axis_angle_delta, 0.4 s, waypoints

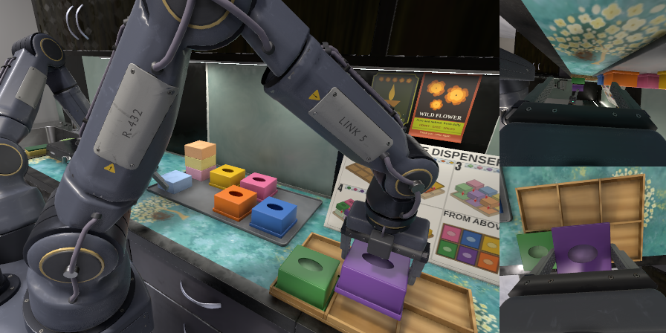R 382 -547 129, 31 0 -95, 1 -100 0, 100. L 384 104 71, 2 -88 -47, 100 2 0, 110. Base. Camera -81 -565 462, 78 51 -36, 55 -83 3

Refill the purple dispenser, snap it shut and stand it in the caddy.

right position: 0.0 0.1 -0.9; gripper: 8.6
left position: 0.0 0.0 0.0
base: 0.0 0.0 0.0
